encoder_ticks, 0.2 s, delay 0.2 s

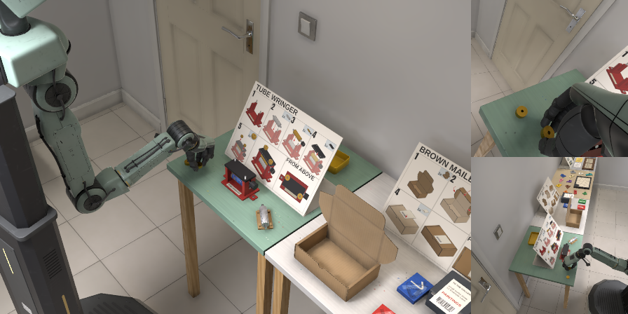R joints 17 -2 111 16 -77 -26, 541 -65 49, -1 0 -100, 98 18 -1, 16, tips 18 36 148, 31 71 149, 8 72 149, -14 52 67. Torso joints 693. Base. Camera -604 -1173 1479, 58 48 -66, 63 -78 0
2241,2030,3315,2231,1175,1750,16,18,36,148,31,71,149,8,72,149,-14,52,67,693,0,0,2048

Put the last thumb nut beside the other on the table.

2242,2019,3264,2238,1237,1729,1,19,52,143,29,63,147,8,64,146,-14,51,67,693,0,0,2048
